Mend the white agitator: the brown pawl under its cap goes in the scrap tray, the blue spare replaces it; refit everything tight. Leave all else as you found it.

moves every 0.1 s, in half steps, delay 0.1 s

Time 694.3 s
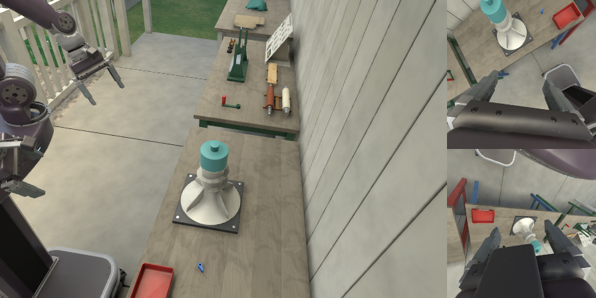C542 R401639371521590538467470589094e337541348 L419632454542590489428526436094e345541435

hold
B502502501
B509508503
L502500501 B518516507
B527524511
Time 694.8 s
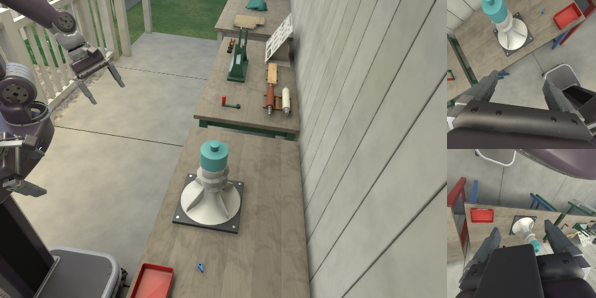C542 R403638373521590538466470589094e341541350 L421632456543590490429526435094e349541437

B535531514
B542537516
B546542518
R500498500 B549545519
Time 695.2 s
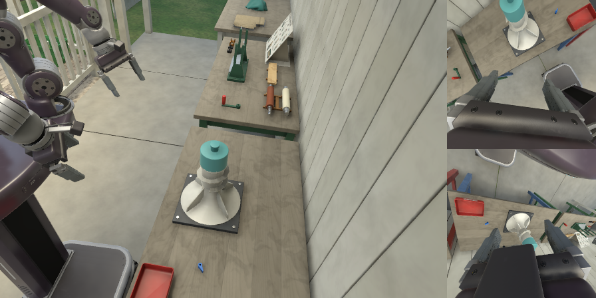C542 R425639390519590539462470587094e362541363 L438632473543590491432526432094e365541451

B549545520
B550545520
B547543519
B544540517
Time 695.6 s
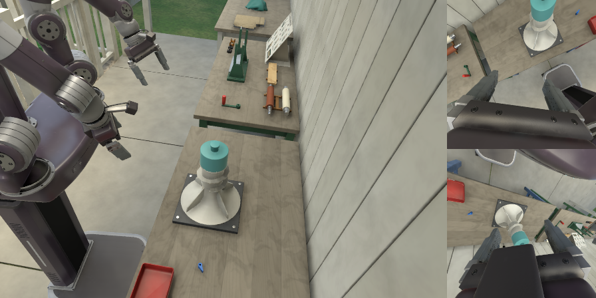C542 R448638411516590540457470585094e386541380 L457632495543590494436526428094e385541468

B537534515
B531528512
B523520509
B514512505
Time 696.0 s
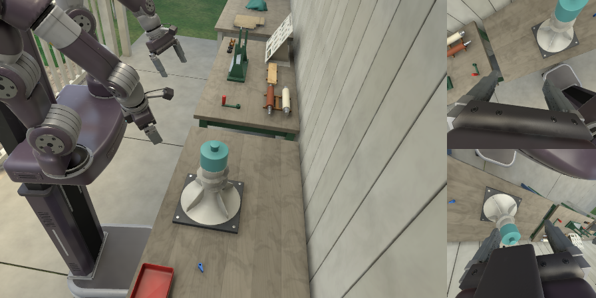C542 R463639426515590540454470584094e401541392 L469633510543590495438525426094e397541479

hold
hold
hold
hold
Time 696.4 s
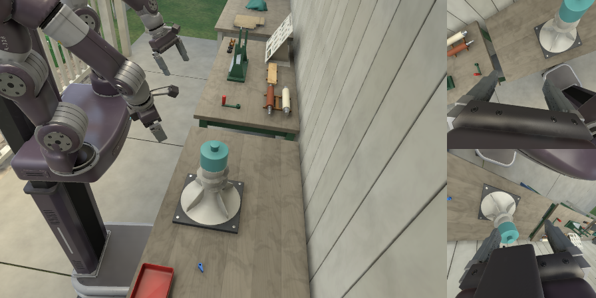C542 R463638426515590540454470583094e403541393 L469632510543590495438526426094e398541480

hold
hold
hold
hold
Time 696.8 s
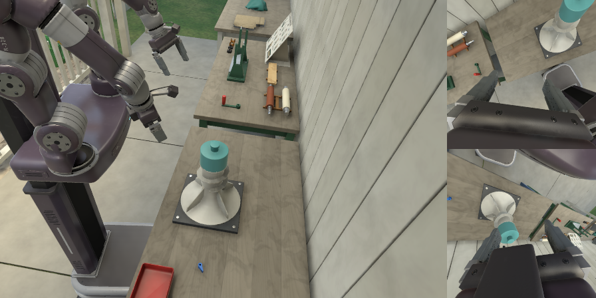C542 R463639426515590540454470583094e403541393 L469632511543590495438526425094e398541481

hold
E496501
E477506
E447514
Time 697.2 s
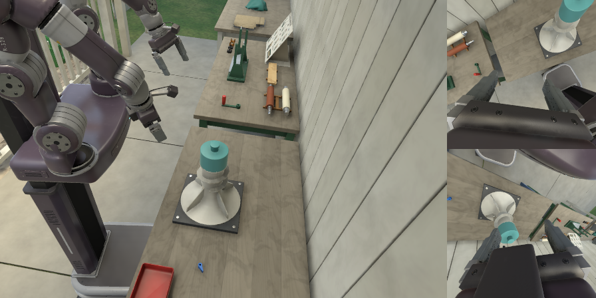C542 R463638426515590540454470583094e403541393 L469632511543590495438526426094e398541481

E412524
E384531
E370535
E374534
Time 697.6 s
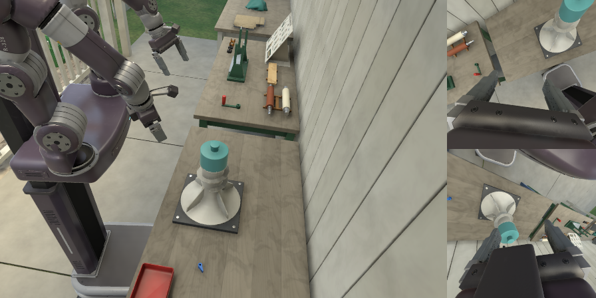C542 R463638426515590540454470583094e403541393 L469632511543590495438526425094e398541481

E394529
E429519
hold
hold
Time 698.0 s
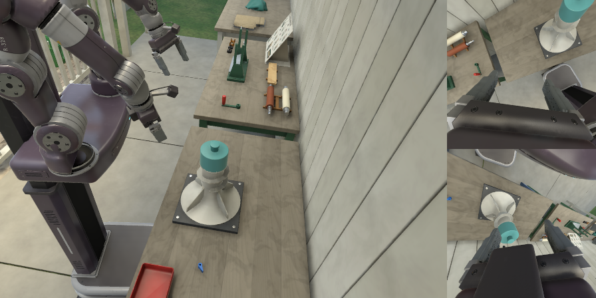C542 R463638426515590540454470583094e403541393 L469632511543590495438526425094e398541481

hold
hold
hold
hold
R511506488492486490500 L512506485507520502500
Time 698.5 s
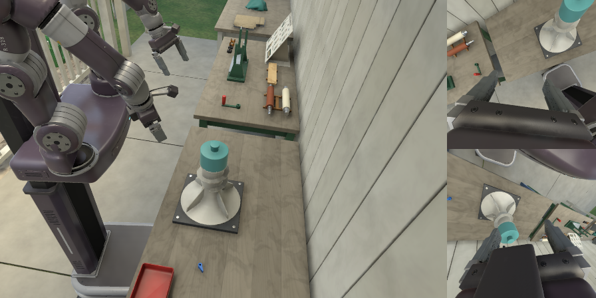C542 R463638426515590540454470583094e403541393 L469632511543590495438526425094e398541481

R525516474482470479496 L523514469516542503495
R539526459471452470500 L535522450524566502500
R547530448462438464500 L545526436530582500495
R551530440457430462500 L545524423534592499500
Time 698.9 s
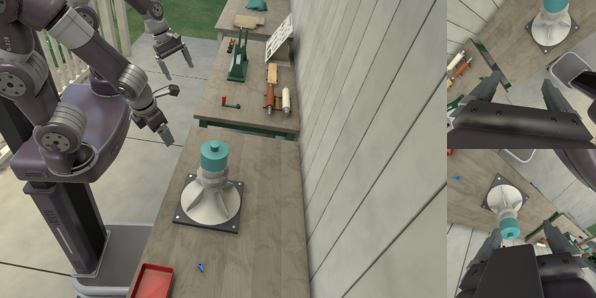C542 R470643418522593529425497567090e408541394 L475636502539592493414534463085e404540486

R547526435455428463495 L538520419534594495496
R540522433452428464500 L528512416534594488500
R535518431450426466500 L524510416535594486496
R534516433447426470500 L526510415534594482500
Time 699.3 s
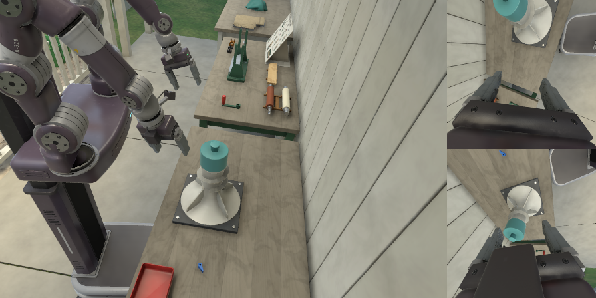C542 R479648405534593513407532515085e413542395 L482640485538592491414539533077e410540489

R537516434447428474495 L533514412534594482495
R539520436444428479500 L541518410533594480500
R543524434445428481497 L544520407533592478496
R544524436444428485500e561508492 L544520407534590476500
